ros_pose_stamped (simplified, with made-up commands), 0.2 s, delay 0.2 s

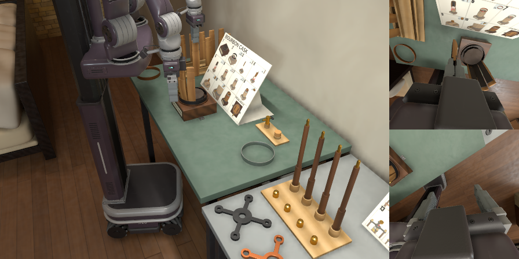R 249 -402 1109, 0 0 -100, 0 -100 0, 94. L 342 108 1078, -1 2 -100, 34 -94 -2, 6. Base. Camera 299 -1392 1684, 1 80 -60, 100 -4 -4
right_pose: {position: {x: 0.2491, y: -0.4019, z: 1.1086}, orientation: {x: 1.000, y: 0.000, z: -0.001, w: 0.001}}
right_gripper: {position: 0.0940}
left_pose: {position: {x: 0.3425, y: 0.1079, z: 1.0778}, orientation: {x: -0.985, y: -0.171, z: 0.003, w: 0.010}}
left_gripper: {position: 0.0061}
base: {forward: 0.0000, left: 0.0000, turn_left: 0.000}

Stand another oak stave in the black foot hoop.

right_pose: {position: {x: 0.2493, y: -0.4025, z: 1.1083}, orientation: {x: 1.000, y: 0.000, z: 0.000, w: 0.000}}
left_pose: {position: {x: 0.3556, y: -0.0109, z: 1.0765}, orientation: {x: -0.984, y: -0.176, z: 0.002, w: 0.005}}
left_gripper: {position: 0.0001}
base: {forward: 0.0000, left: -0.0002, turn_left: 0.000}
